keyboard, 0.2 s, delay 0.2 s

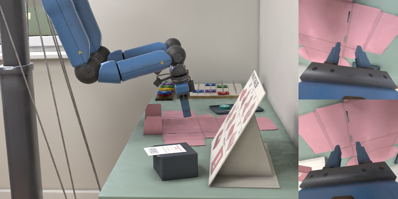R 126 421 1812, 17 97 17, 1 -17 99, 43. L 131 422 2091, 16 97 -17, 2 17 99, 43. Base. Camera 517, -1 20 98, 100 4 0

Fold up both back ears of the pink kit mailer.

R> d36 f23 s13 k2 L> d36 f23 w13 i2
